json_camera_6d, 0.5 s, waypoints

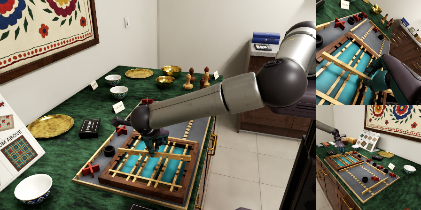R -17 170 863, 3 89 46, 27 -45 85, 3, tips 14 37 124, 24 55 126, 6 55 125, -11 43 56, -22 42 51. Base. Camera 643, -1 -89 -46
{"arm": {"position": [-0.017, 0.170, 0.863], "rotation": [-0.963, -0.097, 0.253, 0.269, -0.450, 0.851], "gripper": 0.003, "thumb": [0.014, 0.037, 0.124], "index": [0.024, 0.055, 0.126], "middle": [0.006, 0.055, 0.125], "ring": [-0.011, 0.043, 0.056], "little": [-0.022, 0.042, 0.051]}, "base": [0.000, 0.000, 0.000]}

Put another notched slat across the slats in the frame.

{"arm": {"position": [-0.032, 0.201, 0.858], "rotation": [-0.951, -0.114, 0.288, 0.308, -0.439, 0.844], "gripper": 0.000, "thumb": [0.017, 0.056, 0.118], "index": [0.022, 0.045, 0.122], "middle": [0.006, 0.047, 0.121], "ring": [-0.011, 0.044, 0.055], "little": [-0.021, 0.041, 0.051]}, "base": [0.000, 0.000, 0.000]}
